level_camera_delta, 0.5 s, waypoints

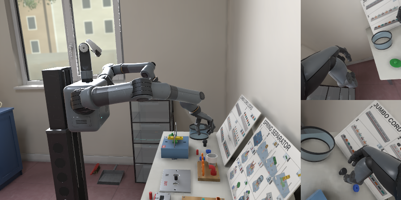R 281 487 1298, -1 100 -1, 98 1 22, 39, tips 17 16 123, 26 72 125, 6 72 124, -13 40 66. L 77 359 1624, 1 100 1, -97 1 -22, 23, tips 18 -19 108, 26 -73 109, 6 -44 75, -13 -40 66. Base. Camera 573, -1 22 98, 100 5 0

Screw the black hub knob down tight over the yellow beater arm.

R502520502501498499497t500503500i500501499m500501501 L500500500500500500501t500500500i500500500m500500499r500500500 B500500500
